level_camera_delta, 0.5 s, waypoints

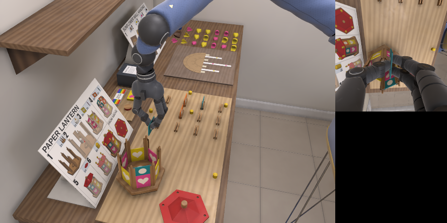R -51 712 798, 7 99 -8, 96 -9 -27, 0, tips 0 -11 176, 15 10 178, -15 9 178. Base. Camera 1742, 1 64 77, 100 -1 0

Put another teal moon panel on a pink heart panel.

R400496443498501502500t500512495i500491496m500491496 B500500500
